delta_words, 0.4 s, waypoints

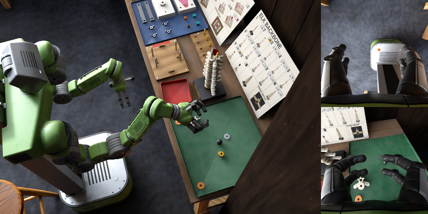R 106 1199 577, 80 59 9, 11 0 -99, 33, tips 18 -24 131, 18 24 131, -18 25 131, -18 -24 131. L -315 1481 877, 0 100 0, 28 0 -96, 126, tips 18 74 147, 18 -74 147, -18 -74 147, -18 74 147. Base. Camera 2196, -6 88 47, 100 7 0

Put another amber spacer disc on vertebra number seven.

R left 6 down 63 near 131 cw 5 tipleft 1 open 1t500500500i500500500m500500500r500500500 L right 0 tipaway 0 B500500500
